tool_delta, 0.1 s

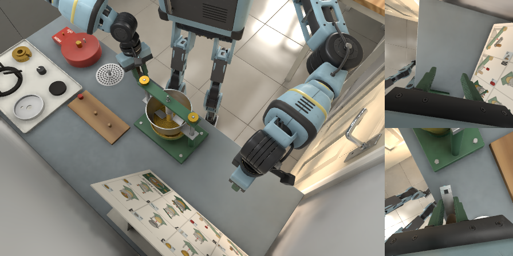R -162 827 597, 15 97 -21, -80 0 -59, 23. L 163 731 196, 0 100 0, -65 0 -76, 60. Base. Camera 884, 3 90 43, 100 -3 0

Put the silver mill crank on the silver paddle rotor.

R517501453500500499477 L500500500
